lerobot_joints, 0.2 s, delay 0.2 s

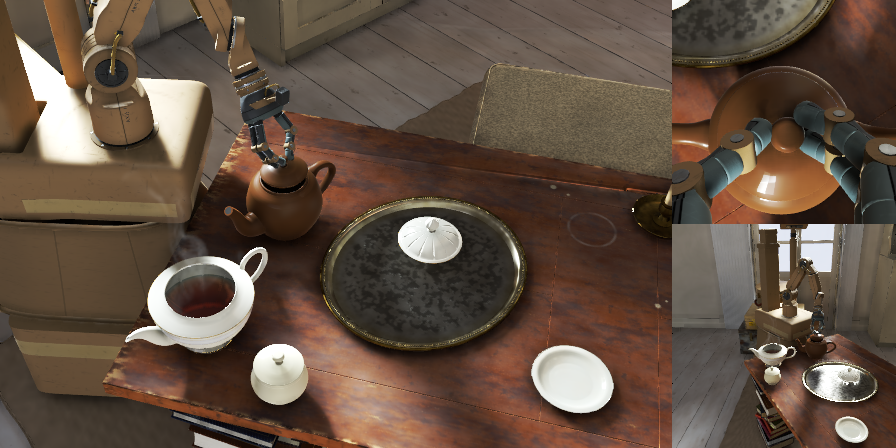R joints -20 21 141 102 -39 62, 339 -25 588, 42 -45 -79, -66 -75 8, 12, tips 0 -13 122, 10 12 123, -10 14 124. Torso joints 110. Camera 482 -1122 1543, -3 70 -71, 100 6 1
{"j1.pos": -19.6, "j2.pos": 20.9, "j3.pos": 141.0, "j4.pos": 102.5, "j5.pos": -39.1, "j6.pos": 61.7, "grip.pos": 11, "thumb_x.pos": 0.0, "thumb_y.pos": -13.0, "thumb_z.pos": 122.1, "index_x.pos": 9.7, "index_y.pos": 12.0, "index_z.pos": 122.9, "middle_x.pos": -9.7, "middle_y.pos": 14.2, "middle_z.pos": 124.1, "t1.pos": 110.2}

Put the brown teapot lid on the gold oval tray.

{"j1.pos": -19.6, "j2.pos": 17.4, "j3.pos": 140.7, "j4.pos": 108.1, "j5.pos": -39.6, "j6.pos": 55.1, "grip.pos": 0, "thumb_x.pos": 0.0, "thumb_y.pos": -1.4, "thumb_z.pos": 117.4, "index_x.pos": 9.7, "index_y.pos": 4.7, "index_z.pos": 120.2, "middle_x.pos": -9.7, "middle_y.pos": 3.0, "middle_z.pos": 120.5, "t1.pos": 110.2}
